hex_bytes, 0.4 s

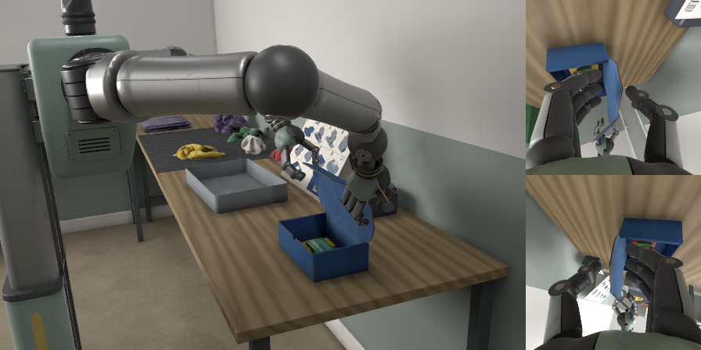R 228 407 1055, 15 81 57, -91 33 -23, 35, tips 0 -27 145, 23 26 146, 0 26 146, -23 26 147. L 113 408 1393, 44 82 -37, 89 -34 32, 35, tips 0 27 145, 23 -26 146, 0 -26 146, -23 -26 146. Base. Camera 1425, -1 29 96, 100 5 0

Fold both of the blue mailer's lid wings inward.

7F1823A0484B8148A2D2780082C7FF8007D08008007D18008007C38008098079E981380F7F5D298007D580080083D800800830800800827800800800800
